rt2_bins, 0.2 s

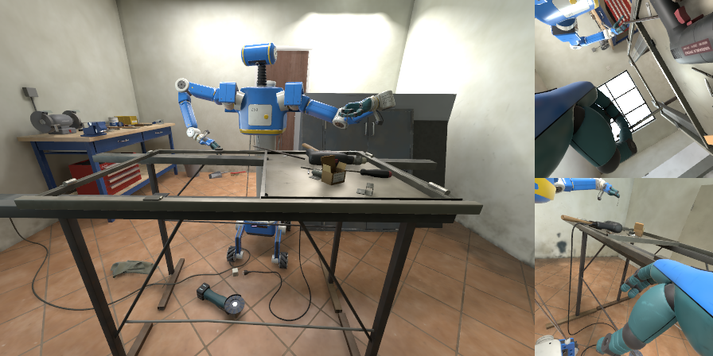R 215 -266 872, -20 55 -81, 71 65 27, 76, tips 15 1 124, 21 92 125, 4 92 125. L 556 458 1134, 85 -46 -26, 47 88 -2, 0, tips 18 -38 106, 19 -52 108, 7 -45 63. Base. Camera 1475 271 1167, -93 -15 -34, -16 99 1

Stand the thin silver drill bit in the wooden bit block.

0 128 128 128 128 128 128 55 128 128 128 128 128 128 128 128 128 129 123 131 135 119 119 255 128 128 128 128 128 128 128 128 128 128 128 128
